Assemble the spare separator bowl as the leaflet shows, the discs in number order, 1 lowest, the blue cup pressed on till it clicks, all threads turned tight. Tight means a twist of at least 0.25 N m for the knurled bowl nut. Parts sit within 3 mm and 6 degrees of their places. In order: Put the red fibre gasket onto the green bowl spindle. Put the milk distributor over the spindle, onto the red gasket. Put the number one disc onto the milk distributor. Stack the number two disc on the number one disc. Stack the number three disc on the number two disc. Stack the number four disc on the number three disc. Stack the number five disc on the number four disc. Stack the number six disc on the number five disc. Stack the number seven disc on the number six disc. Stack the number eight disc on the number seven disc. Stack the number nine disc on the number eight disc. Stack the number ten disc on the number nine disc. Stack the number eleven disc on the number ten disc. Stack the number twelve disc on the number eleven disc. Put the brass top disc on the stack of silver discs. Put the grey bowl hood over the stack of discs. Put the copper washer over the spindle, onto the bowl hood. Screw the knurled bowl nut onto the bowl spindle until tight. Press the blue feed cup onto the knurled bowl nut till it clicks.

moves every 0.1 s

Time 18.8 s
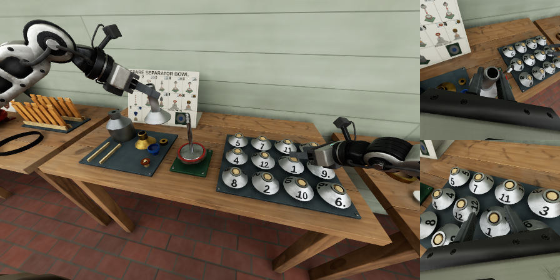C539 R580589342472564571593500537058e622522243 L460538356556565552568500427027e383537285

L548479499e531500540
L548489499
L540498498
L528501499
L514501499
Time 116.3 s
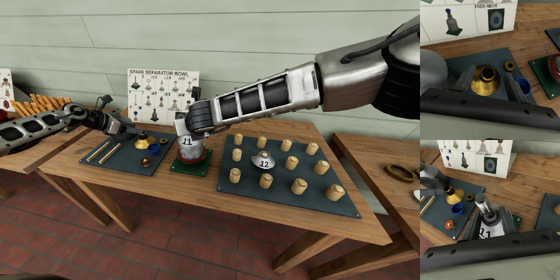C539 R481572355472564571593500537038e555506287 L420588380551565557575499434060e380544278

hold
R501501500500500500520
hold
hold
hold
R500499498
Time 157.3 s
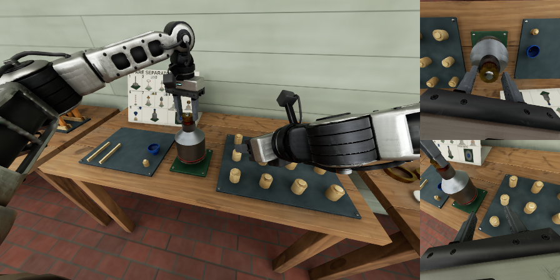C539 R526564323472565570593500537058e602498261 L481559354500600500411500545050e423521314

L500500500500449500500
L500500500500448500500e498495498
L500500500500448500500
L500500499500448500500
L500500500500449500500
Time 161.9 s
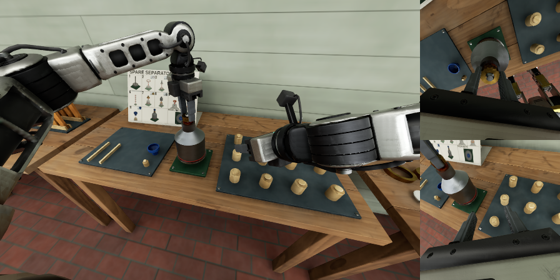C539 R526564323472565570593500537058e602497261 L481559353500600501565500424035e422519314

L498500499500552501500
L498500499500552501500
L498500499500552501500
L498500500500552501500
L498500500500552501500
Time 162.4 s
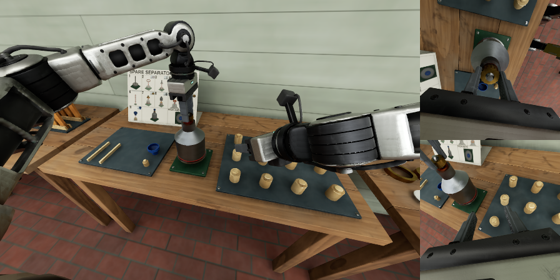C539 R526564323472565570593500537058e602497261 L482559353501600500467500406035e422519314

L498500500500552501500
L498500500500553501500
L498500500500553501500
L498500501500552501500
L498500501500552501500
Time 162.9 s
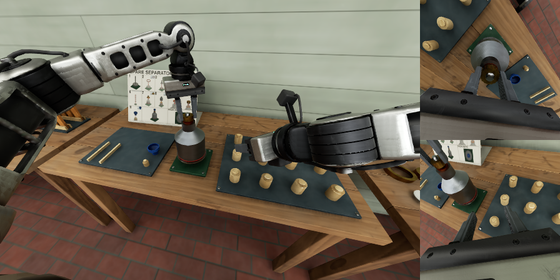C539 R526564323472565570593500537058e602497261 L481559353500600500403500474035e423521314

L498500501500552501500
L498500501500551501500
L499500501501550501500e500499500
L499500501500544500500
L499500501500535500500
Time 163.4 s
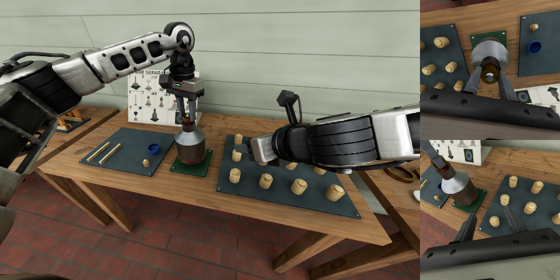C539 R526564323472565570593500537058e602498261 L481559353500600500420500560035e423522314

L499500501501521500500
hold
hold
hold
L499500500500500500515
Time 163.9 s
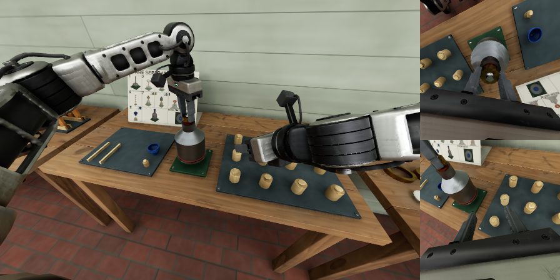C539 R526564323472565570593500537058e602498261 L481559353500600500433500574035e423522314

hold
L500500500
hold
L501500500501492501500
L501500500501479501500
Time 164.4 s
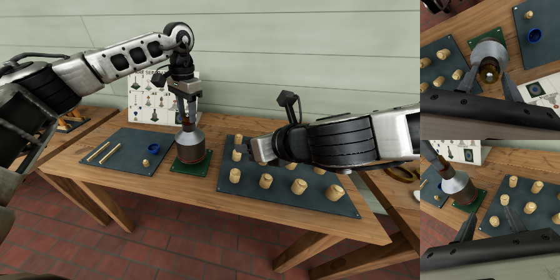C539 R526564323472565570593500537058e602498261 L481559353500600500430500571050e423522314

L500500500500465500500
L500500500500453499500
L500500500500446499500
L500500500500444500500e498495498
L500500500500444500500
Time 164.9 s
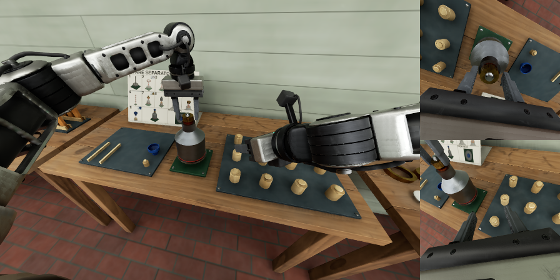C539 R526564323472565570593500537058e602498261 L481559353500600500400500504050e423521314

L500499500500444500500
L500500500500444500500
L500500500501444500500
L500500500501444500500
L499500500500444500500
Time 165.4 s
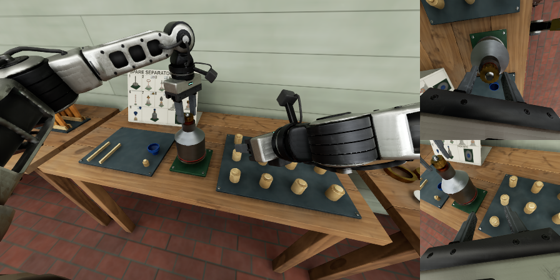C539 R526564323472565570593500537058e602497261 L481559353500600501455501411050e422520314

L500500500500444500500
L500500500500444500500
L500500500500444500500
L500500500501444500500e499495499
L500500500501444500500
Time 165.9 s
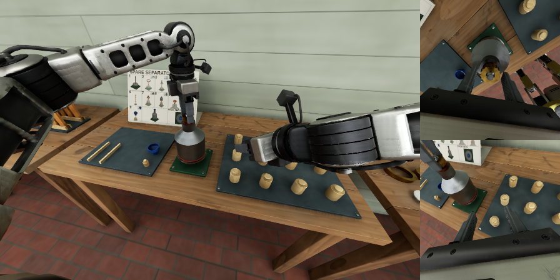C539 R526564323472565570593500537058e602497261 L481559353500600500554501416050e422519314

L500500500500444500500
L500500500500444500500
L500500500500444500500
L500500500501444500500
L500500500501443500500
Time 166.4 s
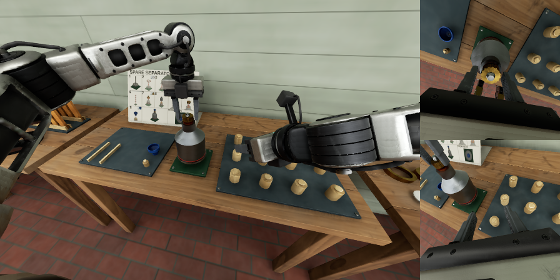C539 R526564323472565570593500537058e602498261 L481559353500600500600500504050e422518314

L500500500500444500500e499494498
L500500500500444500500
L500499500500444500500
L500500500501444500500
L500500500501449500500
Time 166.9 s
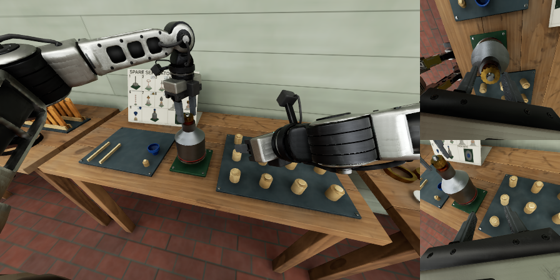C539 R526564323472565570593500537058e602497261 L481559353500600500547500588050e422515313

L500500500500458500500
L500500500500471499500
L500500500500487500500
L500500500500497500500
hold
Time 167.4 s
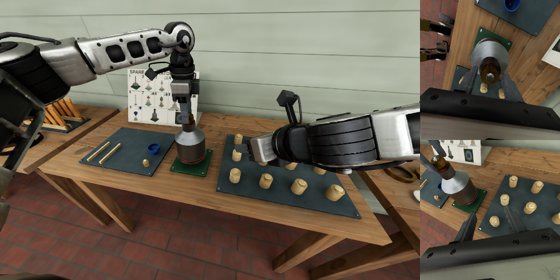C539 R526564323472565570593500537058e602497261 L481559353500600501505499600050e422515313

hold
L500500500500500500460
L500500500500500500460
L500500500500500500462
hold
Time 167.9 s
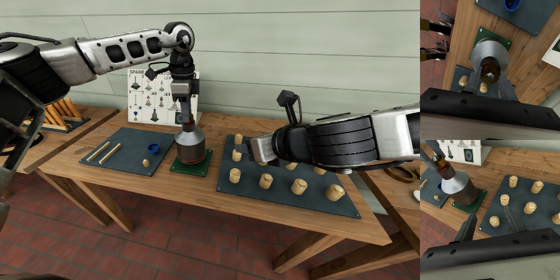C539 R526564323472565570593500537058e602497261 L481559353500600501505499600035e422515313

L500500500500508500500
L500500500500521500500
L500500500499535500500
L500500499499547500500
L500500499499554500500
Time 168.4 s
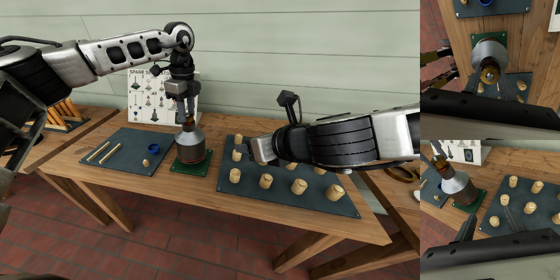C539 R526564323472565570593500537058e602497261 L481559353500600501559499581035e422516313

L500500499499556501500
L500500499499556501500
L500500498499556501500e501499500
L499500498499556501500
L499500498499556501500
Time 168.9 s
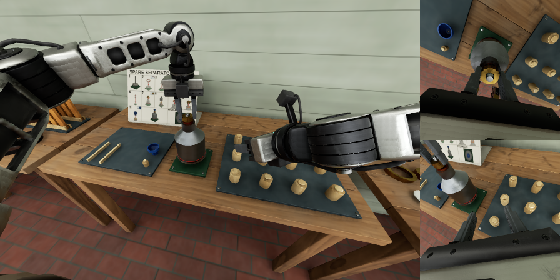C539 R526564323472565570593500537058e602497261 L481559353501600501600499491035e422517313

L499500498500556501500
L498500498500557501500
L498500498500557501500
L498500498500556501500
L498500499500556501500
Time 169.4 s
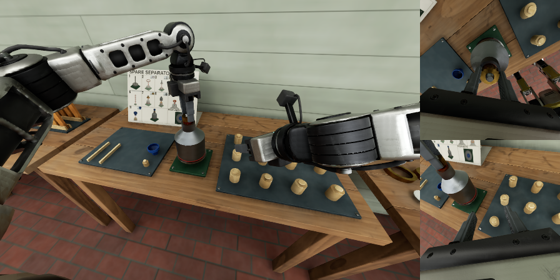C539 R526564323472565570593500537058e602497261 L482559353501600500542500409035e422519314

L497500499500556501500
L497500499500556501500
L497500499501556501500
L497500500501556501500e500498500
L497500500501556501500
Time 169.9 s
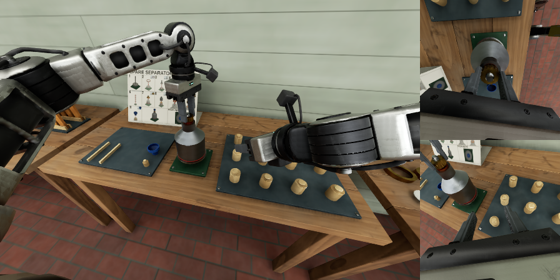C539 R526564323472565570593500537058e602497261 L482559353500600500443500418035e423520314

L497500500501556501500
L497500501500556501500
L498500501500556500500
L498500501500556500500
L498500501500556500500
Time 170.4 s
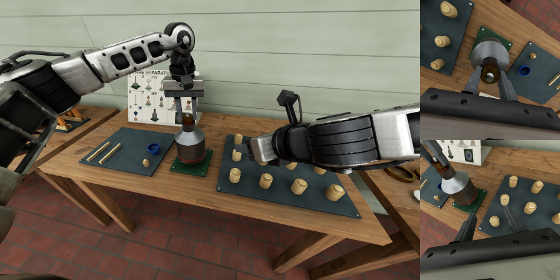C539 R526564323472565570593500537058e602497261 L481559353500600500400500508035e423521314

L498500501500556500500
L499500501500551500500
L499500501500542500500
L499500501500528500500
L500500501500513500500
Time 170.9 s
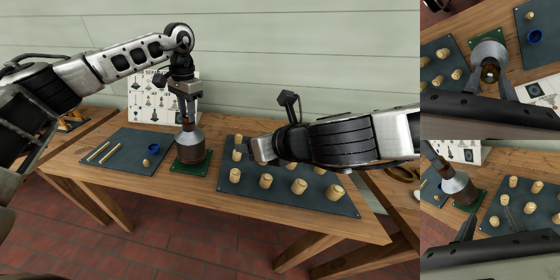C539 R526564323472565570593500537058e602497261 L481560353500600500432500573035e423522314

hold
hold
L500500501500500500515
hold
L500500500500499500500
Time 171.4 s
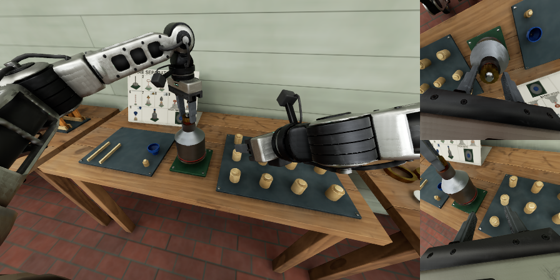C539 R526564323472565570593500537058e602497261 L481560353500600500433500574050e423522314

hold
L500500500500497500500
L500500500500486500500
L500500500500472500500e499496499
L500500500500459500500
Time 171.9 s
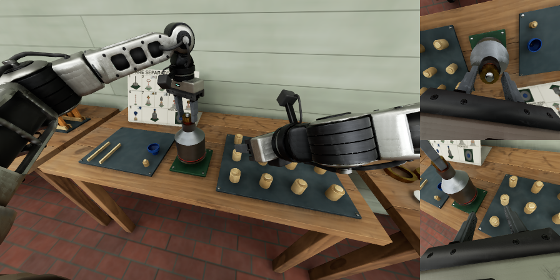C539 R526564323472565570593500537058e602497261 L481560353500600500414500552050e423522314

L500499500500449500500
L500500500500445500500
L500500500501444500500
L500500500501444500500
L500500500500444500500
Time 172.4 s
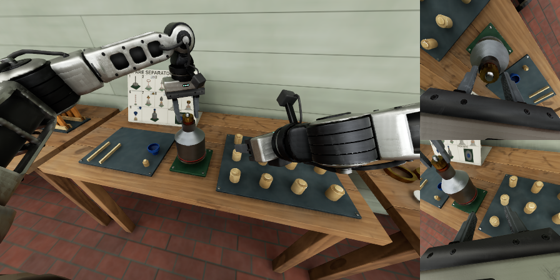C539 R526564323472565570593500537058e602497261 L481559353500600501407500464050e423521314

L500500500500444500500
L500500500500444500500
L500500500500444500500e498495498
L500500500501444500500
L500500500501444500500
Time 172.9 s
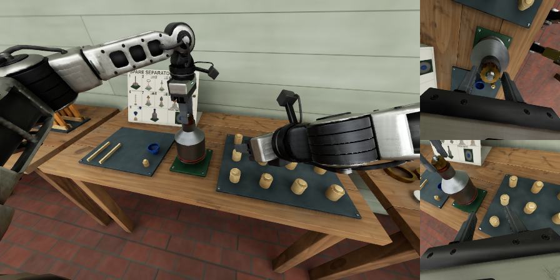C539 R526564323472565570593500537058e602497261 L481559353499600500494500400050e423519314

L500500500501444499500
L500500500500444499500
L500500500500444500500
L500500500500444500500
L500500500500444500500
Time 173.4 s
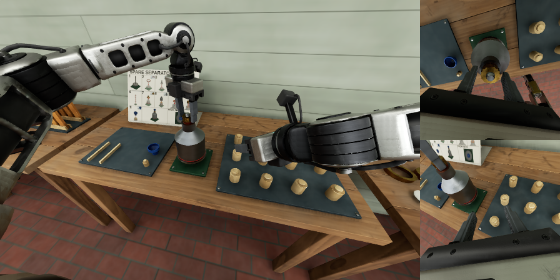C539 R526564323472565570593500537058e602497261 L481559353500600500577500436050e422519314

L500500500500443500500
L500500500500443500500e500494499
L500500500500444500500
L500500500501444500500
L500500500500444500500
